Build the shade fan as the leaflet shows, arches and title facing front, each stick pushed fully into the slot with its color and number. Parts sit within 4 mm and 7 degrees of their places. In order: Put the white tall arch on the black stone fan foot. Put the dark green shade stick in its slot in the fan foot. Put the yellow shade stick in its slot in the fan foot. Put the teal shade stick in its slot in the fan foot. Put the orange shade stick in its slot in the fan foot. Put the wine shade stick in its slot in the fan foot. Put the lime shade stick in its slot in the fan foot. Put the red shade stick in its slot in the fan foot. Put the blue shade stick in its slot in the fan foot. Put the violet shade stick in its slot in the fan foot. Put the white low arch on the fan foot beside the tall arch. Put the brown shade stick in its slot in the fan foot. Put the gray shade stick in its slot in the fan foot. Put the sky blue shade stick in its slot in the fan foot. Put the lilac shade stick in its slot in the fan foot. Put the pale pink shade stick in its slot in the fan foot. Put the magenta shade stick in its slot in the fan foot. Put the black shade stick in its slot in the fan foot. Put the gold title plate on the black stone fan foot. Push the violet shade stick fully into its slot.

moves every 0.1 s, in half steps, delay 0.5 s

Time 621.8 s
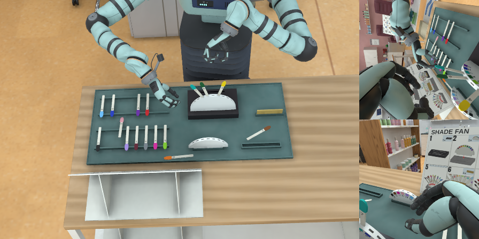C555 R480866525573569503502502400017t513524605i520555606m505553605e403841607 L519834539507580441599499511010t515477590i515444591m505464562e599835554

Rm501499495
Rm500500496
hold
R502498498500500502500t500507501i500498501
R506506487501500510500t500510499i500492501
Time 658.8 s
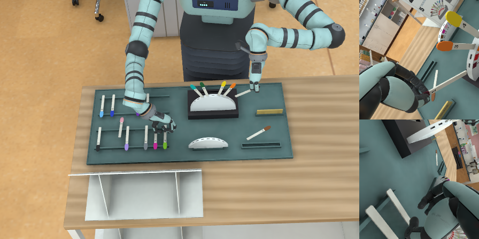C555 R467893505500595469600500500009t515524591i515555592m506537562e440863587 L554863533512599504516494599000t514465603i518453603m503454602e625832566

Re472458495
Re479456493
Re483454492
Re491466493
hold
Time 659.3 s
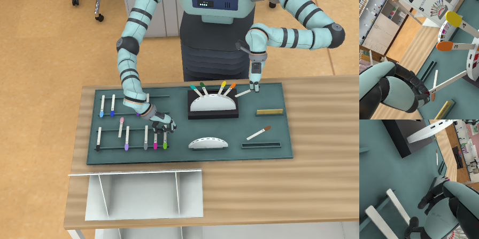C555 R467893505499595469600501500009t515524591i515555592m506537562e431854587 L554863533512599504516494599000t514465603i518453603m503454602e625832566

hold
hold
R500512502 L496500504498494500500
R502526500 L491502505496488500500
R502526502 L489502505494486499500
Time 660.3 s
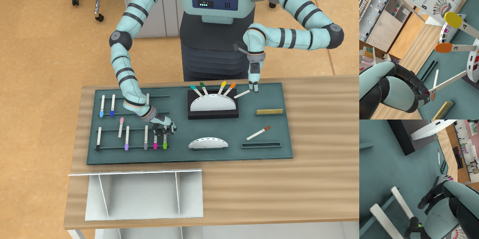C555 R467898505500595469600500500009t515524591i515555592m506537562e427847586 L552864534512599503508496600000t514465603i518453603m503454602e623831564

R500496502
hold
L498498502
hold
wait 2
R502496502t500505500i501495500 L496500504
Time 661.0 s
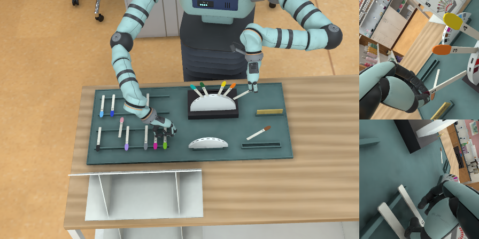C555 R467899505500595469600500500009t515524591i515555592m506537562e428848586 L552864534512599502505497600000t514465603i518453603m503454602e622830564

L494502503500500502500
Ri501495500 L494502501
Ri500495500 L496502502
Ri500495500 L496502502
Rt500501500i500495500 L496502502
Rt500499499i500499499 L494502503
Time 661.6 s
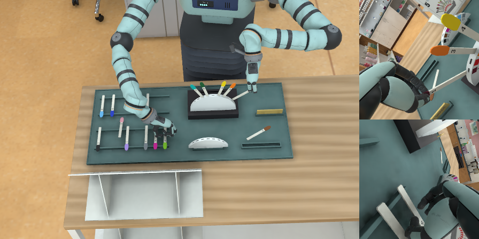C555 R467899504500595469600500500004t515527591i515551592m506537562e428848586 L551865534511599502505497600000t514465603i518453603m503454602e621831563

Rt500501498i500498498m500500498 L492502503
Rm500500497
Rt500503499i500497499
Rm500500497
Rm500500497
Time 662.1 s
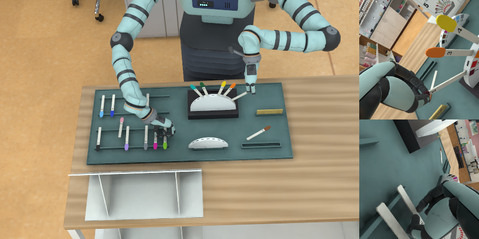C555 R467899504500595469600500500001t515528591i515547592m506537562e428848586 L549866534511599502505498600000t514465603i518453603m503454602e620832563

L500498502
L496502502
L492504503
L490504503
L488506503
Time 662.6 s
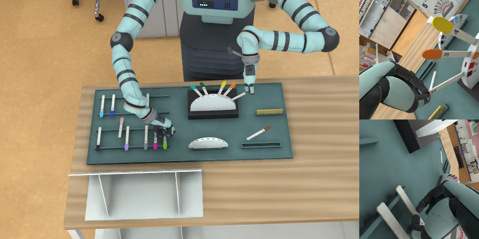C555 R467899504500595469600500500001t514528590i516546592m506537558e428848586 L549867534511599502505498600000t514465603i518453603m503454602e619832562

L488506503
L490504501
L494502501
L496500504
hold
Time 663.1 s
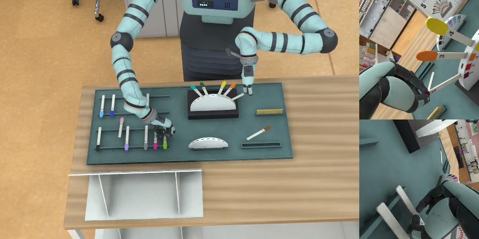C555 R467899504500595469600500500001t514528590i516546592m506537557e428848586 L547869534511599502505498600000t514465603i518453603m503454602e617834561

hold
hold
R500488504 Lt500498499i500501499m500501499
R500480504 L498496502t501500500i500501500m500501500
R500474502498500498500 L496484502t500501500i500499500m500499500
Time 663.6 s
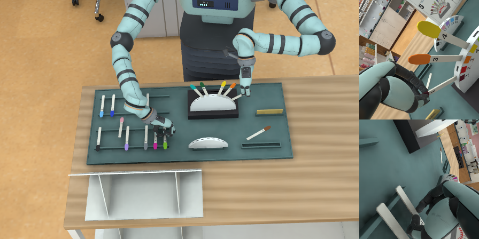C555 R467899505500595469600500500001t514528590i516546592m506537557e428848586 L545870534511599502505498600000t513465603i518453603m503454602e616834561

R502468504494498497500t501503499 L496468502t500501500i500498500m500498500
R505450509487498494500 L496458502502498502500t500502500i500498500m500497500
R513430514479498489500 L494452501505494507500m500498500e493476495
R526412521473496487500 L488436497510486515500t500505501i501498501m501497502e489468493
R537400527467494486500e458484529 L479420489516480522500t500506501i501497501m501497502
R549396532466494484500 L466408480521474527500t500506501i501497501m501497502
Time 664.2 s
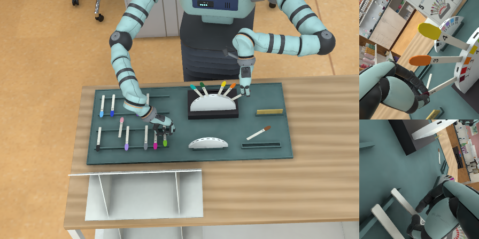C555 R467895505501595468600499500001t514528590i515546592m506537557e425847587 L545868533511599502505497600001t513467603i518453603m503453602e615832560

R556396537464494482500 L451400470525470531500i501497501m501497501
R560400537464494482500 L438408465526468535500i501498501m501498501
R560400535464494482500t501504499i501497499 L426418459524468535500e432470480
R556406535466494484500m500500499 L415438452524468535500e418486478
R549416530470496484500 L409458449524468535500t500501500e416494482
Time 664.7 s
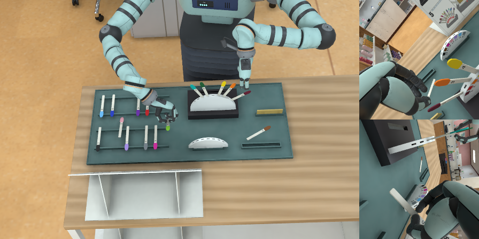C555 R476870510512581443599489506001t515528590i515546592m506537557e414843595 L539848531493599515491485598011t513472604i519449604m504449604e612819558

R538434523477496487500i500496498 L413472454520470533500e413504484
R526452517483496492500 L420478458517474528500
R515472510t500503499i500497498 L439480469514478522500
L462480481508484517500
Rm500500501 L483488492503492510500
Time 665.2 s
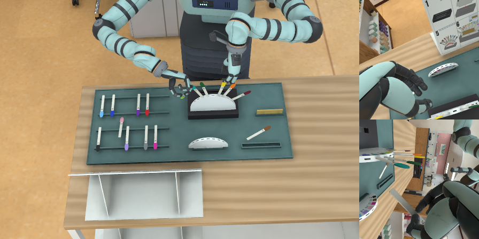C555 R492843518526556421596477516001t515529591i516547592m506537556e410841598 L516828519456584531473454584015t513474604i520447605m505447605e592810553

hold
hold
hold
hold
hold
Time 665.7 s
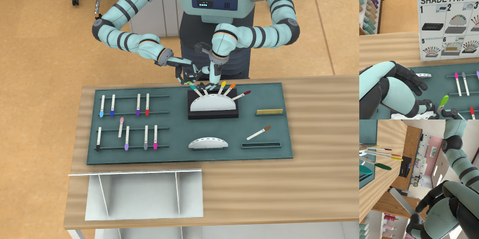C555 R495837520529549418595475519001t516528591i515546592m506537556e410841597 L501822511436570532469439573015t513475604i520447605m505447605e578809552

R504498502
L504496502
hold
hold
L502498502
hold
